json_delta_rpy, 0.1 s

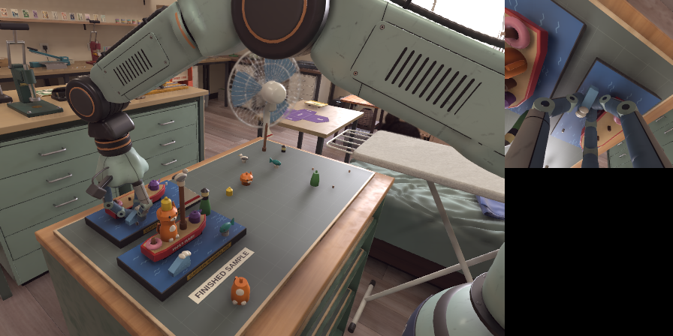R 628 122 60, -5 -12 -99, 100 4 -5, 7, tips 0 -17 146, 6 7 143, -5 7 143. Base. Camera 136 399 433, 52 -73 -44, -80 -60 6

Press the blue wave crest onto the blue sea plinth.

{"arm": {"position": {"x": 0.6, "y": -0.9, "z": -0.6}, "rotation": {"roll": 0.0, "pitch": -0.2, "yaw": 0.0}, "grip": 0.10}}
